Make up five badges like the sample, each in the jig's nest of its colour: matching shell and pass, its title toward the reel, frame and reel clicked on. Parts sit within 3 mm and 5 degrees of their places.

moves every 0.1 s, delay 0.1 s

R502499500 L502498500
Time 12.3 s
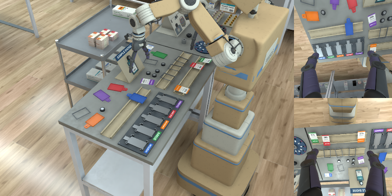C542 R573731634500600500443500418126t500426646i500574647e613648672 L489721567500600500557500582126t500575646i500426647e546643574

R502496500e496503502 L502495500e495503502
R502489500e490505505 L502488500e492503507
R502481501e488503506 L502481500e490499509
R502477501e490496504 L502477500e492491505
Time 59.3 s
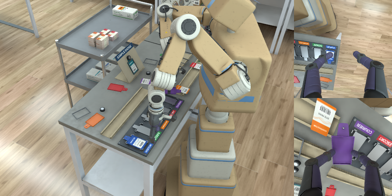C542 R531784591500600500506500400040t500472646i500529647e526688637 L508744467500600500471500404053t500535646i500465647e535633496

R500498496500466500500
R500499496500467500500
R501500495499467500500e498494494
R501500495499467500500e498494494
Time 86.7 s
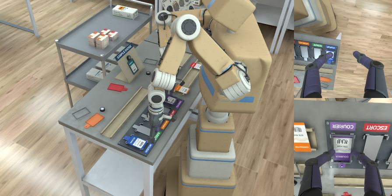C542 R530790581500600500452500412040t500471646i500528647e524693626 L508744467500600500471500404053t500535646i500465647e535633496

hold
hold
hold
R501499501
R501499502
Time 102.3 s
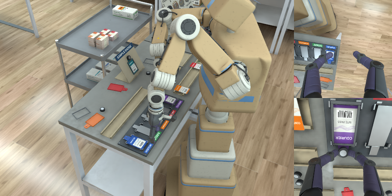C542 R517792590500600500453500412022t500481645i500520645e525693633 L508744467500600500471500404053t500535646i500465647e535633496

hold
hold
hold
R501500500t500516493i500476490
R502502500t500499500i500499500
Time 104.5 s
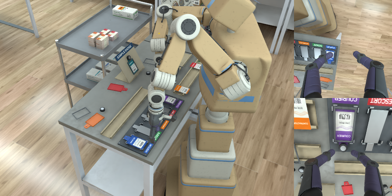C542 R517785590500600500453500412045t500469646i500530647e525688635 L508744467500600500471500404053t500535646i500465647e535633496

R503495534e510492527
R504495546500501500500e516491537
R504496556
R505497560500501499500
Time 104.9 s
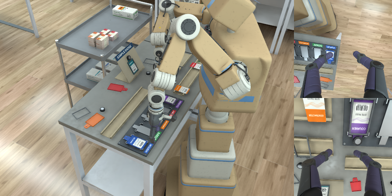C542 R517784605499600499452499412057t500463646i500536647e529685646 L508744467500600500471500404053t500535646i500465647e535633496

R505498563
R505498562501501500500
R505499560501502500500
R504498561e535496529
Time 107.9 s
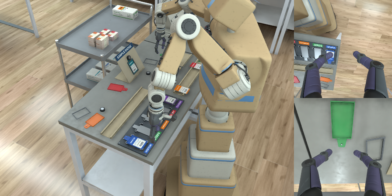C542 R522789706500600500447500415057t500463646i500536647e561690678 L508744467500600500471500404053t500535646i500465647e535633496

R522483488500500501500
R532487482
R534498480500499501500
R530509483
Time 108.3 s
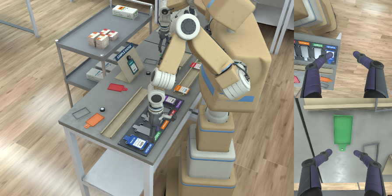C542 R529784702499600501447500415057t500463646i500536647e573686684 L508744467500600500471500404053t500535646i500465647e535633496

R521515488
R510513494
R504507497
hold
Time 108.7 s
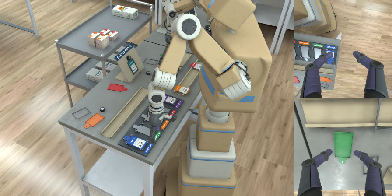C542 R538789698499600501448500415057t500463646i500536647e581687686 L508744467500600500471500404053t500535646i500465647e535633496

hold
hold
hold
hold
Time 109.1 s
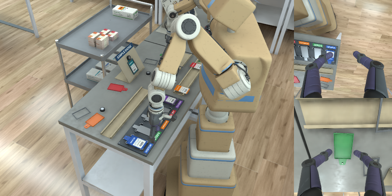C542 R538790698499600500448500415057t500463646i500536647e581687686 L508744467500600500471500404053t500535646i500465647e535633496

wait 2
R500505499
R499511499
R499513500500499499500
R499511500
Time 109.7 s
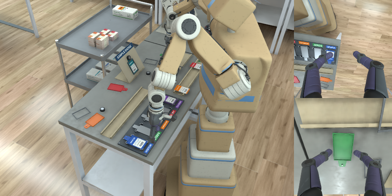C542 R538794698499600500448500415057t500463646i500536647e580688685 L508744467500600500471500404053t500535646i500465647e535633496

R500506499
hold
hold
hold
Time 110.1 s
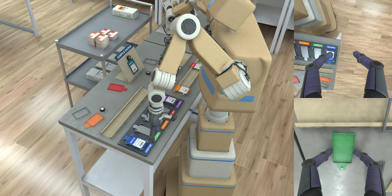C542 R537796698500600500448500414057t500463646i500536647e577690685 L508744467500600500471500404053t500535646i500465647e535633496

hold
hold
R501498500
hold
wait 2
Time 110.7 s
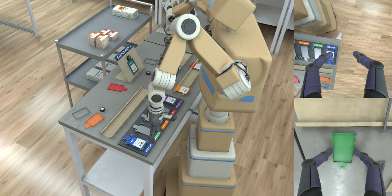C542 R537796698500600500448500414057t500463646i500536647e577690685 L508744467500600500471500404053t500535646i500465647e535633496

Rt500512500i500488500
hold
Rt500505500i500496500
R501499499t500507498i500489497
Rt500507498i500487497
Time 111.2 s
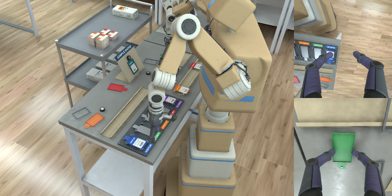C542 R537796698500600500448500414041t500472646i500530647e577689685 L508744467500600500471500404053t500535646i500465647e535633496

Rt500508498i500486497
Rt500509498i500485497
Rt500510497i500484496
Rt500511497i500483495
R501498499t500512497i500481495
R501495499
R501490499t500514496i500479494
R501484499t500515496i500477493
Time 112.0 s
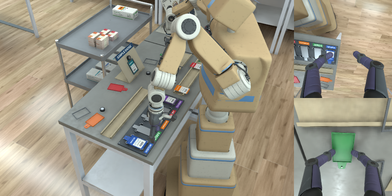C542 R537795698500600500448500414040t500472646i500529647e577689685 L508744467500600500471500404053t500535646i500465647e535633496

R501482499
R501484498t500516495i500475492
R501488499
R501494499
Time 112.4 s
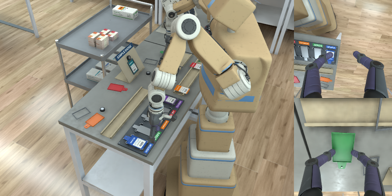C542 R537789698500600500448500414040t500472646i500529647e580687686 L508744467500600500471500404053t500535646i500465647e535633496

hold
hold
hold
R499494489
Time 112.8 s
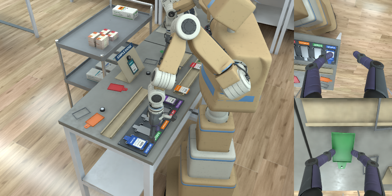C542 R537789698500600500448500414040t500472646i500529647e580687686 L508744467500600500471500404053t500535646i500465647e535633496

R495490477
R491487462
R488487450
R485490442e479496496
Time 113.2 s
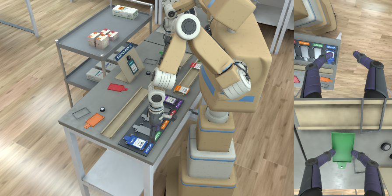C542 R535785687500600501448500414040t500472646i500529647e581686686 L508744467500600500471500404053t500535646i500465647e535633496

R484494436
R484496435
R484498433
R483498433
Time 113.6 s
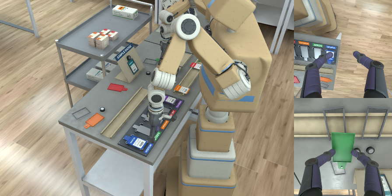C542 R528783661500600501449501414040t500472646i500529647e571685683 L508744467500600500471500404053t500535646i500465647e535633496

R484498434e450503473
R484498433e450503468
R484498434e451504462
R484499433e453505457
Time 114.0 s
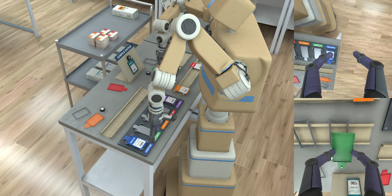C542 R521783634500600501449501414040t500472646i500529647e551687673 L508744467500600500471500404053t500535646i500465647e535633496

R483499434
R484498435
R484498434
R484498434
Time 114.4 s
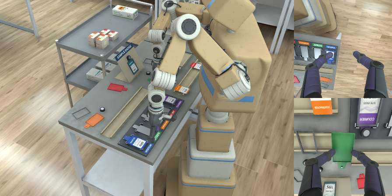C542 R514783607500600501449501414040t500472646i500529647e533689653 L508744467500600500471500404053t500535646i500465647e535633496

R484498435
R485498439e483500441
R488499447e488493444
R490498460e494493458
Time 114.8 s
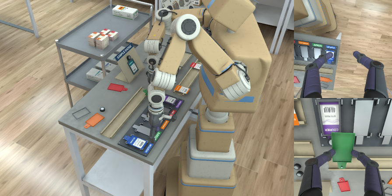C542 R508783581500600501448501414040t500472646i500529647e524691628 L508744467500600500471500404053t500535646i500465647e535633496

R493498473499500501500e497497471
R497498487
hold
hold
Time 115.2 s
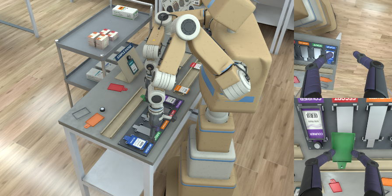C542 R505783571500600500448500414040t500472646i500529647e522689615 L508744467500600500471500404053t500535646i500465647e535633496

R502499501
hold
B501501508
B503504523
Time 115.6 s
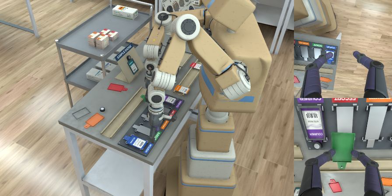C542 R505783571500600500448500414040t500472646i500529647e522689615 L508744467500600500471500404053t500535646i500465647e535633496

B505506539
B506509554
B507510564
B508511570
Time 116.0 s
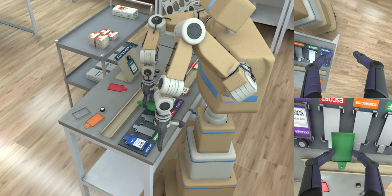C542 R500783557500600500459500409040t500472646i500529647e513689605 L516744454500600500483500401053t500535646i500465647e538633488

B508512572
B508512570
B507510562
B506508550
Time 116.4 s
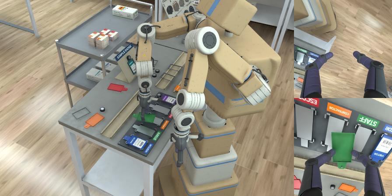C542 R496783533500600500479500402040t500472646i500529647e499689583 L532744435500600500503500400053t500535646i500465647e547633473

B504506536
B502503519
hold
hold
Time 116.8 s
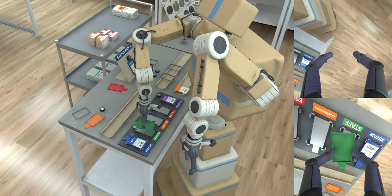C542 R496783522500600500487500401040t500472646i500529647e494689570 L540744428500600500512500401053t500535646i500465647e553633466

hold
hold
R501499499500503500500
R501500498500508500500
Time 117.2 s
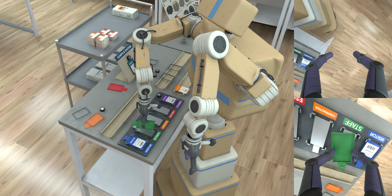C542 R496783523500600500487500401040t500472646i500529647e494689570 L540744428500600500512500401053t500535646i500465647e553633466

R501503497500513500500
R501505497500516500500
R502507498500517500500
R501509500500516500500
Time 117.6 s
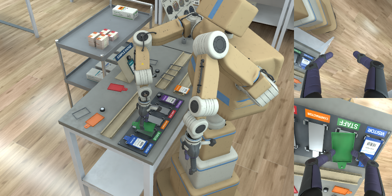C542 R496785521500600500468500405040t500472646i500529647e495691569 L540744428500600500512500401053t500535646i500465647e553633466

R501510501500513501500
R501509501500509501500
R501505501
hold
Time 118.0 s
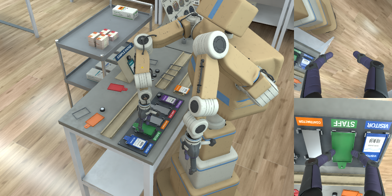C542 R496789521500600501452500412040t500472646i500529647e496695568 L540744428500600500512500401053t500535646i500465647e553633466

hold
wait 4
R501502501500500499500
R501505500
R501504500
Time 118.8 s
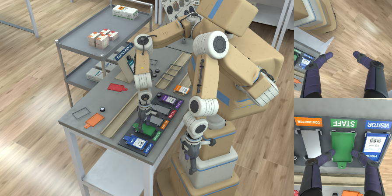C542 R496790521500600500452500412040t500472646i500529647e496696568 L540744428500600500512500401053t500535646i500465647e553633466

hold
hold
hold
hold
R501499502
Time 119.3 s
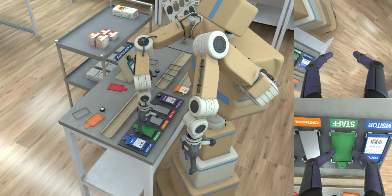C542 R496792521501600501453501412040t500472646i500529647e496697568 L540744428500600500512500401053t500535646i500465647e553633466

hold
hold
R501499501
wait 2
R501499501t500515496i500478493
R501500501t500506498i500489497
Rt500496500i500501500
Rt500493500i500506500
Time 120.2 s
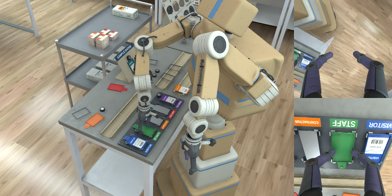C542 R496792521501600501453501412041t500471646i500529647e496697568 L540744428500600500512500401053t500535646i500465647e553633466

R501497502t500492500i500507500
R501494502t500495500i500507500
R501490501t500499500i500503500
R501486500i500501500
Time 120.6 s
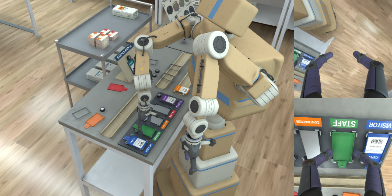C542 R496791521501600500453501412054t500464646i500535646e496697568 L540744428500600500512500401053t500535646i500465647e553633466

R501485501
R501486501
R501491501
hold
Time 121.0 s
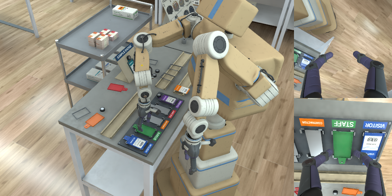C542 R496786521500600500453500412054t500465646i500535646e495694569 L540744428500600500512500401053t500535646i500465647e553633466

hold
hold
R497498510t500498500i500502500
R492496520499499500500
R485495533499498500500i500501500e488492531
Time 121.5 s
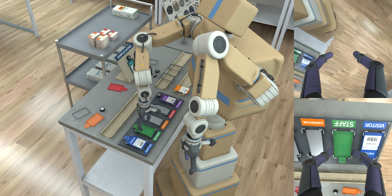C542 R496785522500600501453501412055t500464646i500536646e495693570 L540744428500600500512500401053t500535646i500465647e553633466

R481494543500497500500
R477495551500497500500
R475497556500496500500
R474498558500496500500
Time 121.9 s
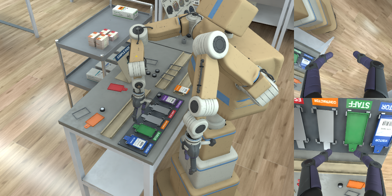C542 R487784538500600500456500410057t500463646i500537646e489690586 L540744428500600500512500401053t500535646i500465647e553633466

R474498557500496500500
R475499556501497500500e502492541
R474499558501497500500e505490540
R475499557500496500500
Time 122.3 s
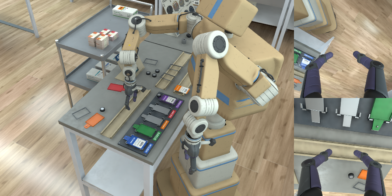C542 R475784564500600500461500408057t500463646i500537646e489687611 L540744429500600500512500401053t500535646i500465647e553633466

R474498556500496500500
R474499557501496500500
R475498555501497501500
R475499556500497501500
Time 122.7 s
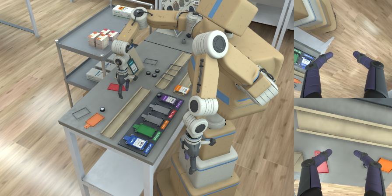C542 R464784585501600500466500406057t500463646i500537646e492685622 L540744429500600500512500401053t500535646i500465647e553633466

R476501554500496501500
R477504550501496501500
R480507543501497501500
R488510527
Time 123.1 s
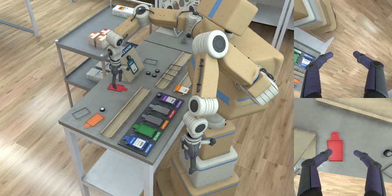C542 R453785608500600499471500404057t500463646i500537646e495686629 L540744429500600500512500401053t500535646i500465647e553633466

R495512514501499500500
hold
R501501500
R502498499500500501500
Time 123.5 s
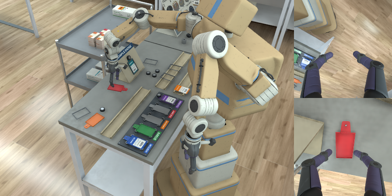C542 R449789616501600500472500404057t500463646i500537646e494689627 L540744429500600500512500401053t500535646i500465647e553633466

hold
hold
hold
hold
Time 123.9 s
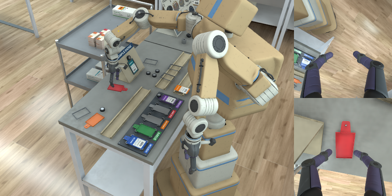C542 R449790616500600500473500404057t500463646i500537646e494689628 L540744429500600500512500401053t500535646i500465647e553633466

R502498498
R502498497
hold
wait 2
R504505497
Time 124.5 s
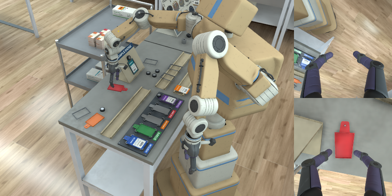C542 R449789615500600500473500404057t500463646i500537646e494689627 L540744429500600500512500401053t500535646i500465647e553633466

R505512495500499500500
R505514495
R503512496
R503507499
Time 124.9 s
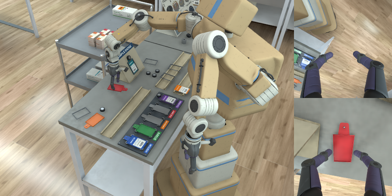C542 R450794614500600500473500404057t500463646i500537646e494692626 L540744429500600500512500401053t500535646i500465647e553633466

R502501500500500501500
hold
hold
Rt500506500i500494500
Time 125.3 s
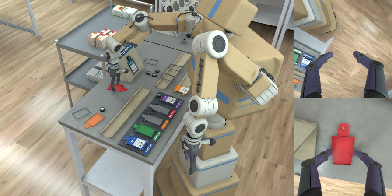C542 R451796613500600500473500404057t500463646i500537646e494693626 L540744429500600500512500401053t500535646i500465647e553633466

R502498501t500512500i500488500
Rt500512500i500488500
Rt500503499i500495499
Rt500505498i500490497
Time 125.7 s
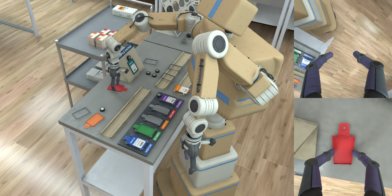C542 R451796614500600500473500404041t500472646i500530647e494693626 L540744429500600500512500401053t500535646i500465647e553633466

Rt500506498i500488497
Rt500508498i500487497
R502496499i500486497e497496496
R502492499t500509498i500485496
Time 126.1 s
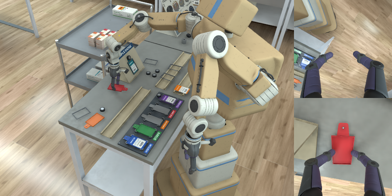C542 R451796614500600500473500404041t500471645i500529646e494693626 L540744429500600500512500401053t500535646i500465647e553633466

R501487499t500511498i500484496
R501483500t500512497i500483495
R502484499i500481495
R502486499t500513496i500480494
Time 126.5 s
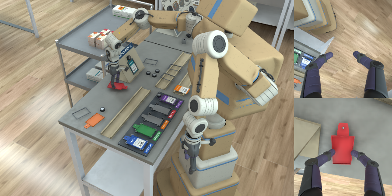C542 R451791614500600500473500404041t500471646i500529646e494690627 L540744429500600500512500401053t500535646i500465647e553633466

R502491499t500514496i500479494
Rt500515496i500478493
hold
hold
R507495493
